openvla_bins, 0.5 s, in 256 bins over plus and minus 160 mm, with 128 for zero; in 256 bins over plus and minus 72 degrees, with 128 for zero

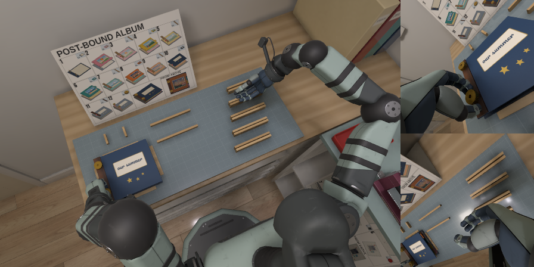R 120 -131 874, -87 47 11, 18 11 98, 17, tips 13 24 104, 17 54 105, 3 54 105, -11 55 102. L -300 191 880, 0 38 93, 57 76 -31, 29, tips 12 -18 104, 20 -60 105, 5 -60 105, -9 -34 55. Base. Camera 952, 1 -37 -93

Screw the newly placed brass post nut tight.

129 128 128 128 128 128 55 128 128 128 128 128 128 128 128 128 128 128 128 128 129 128 128 94 44 94 128 128 128 128 128 128 128 128 128 128 128 128 128 128 128
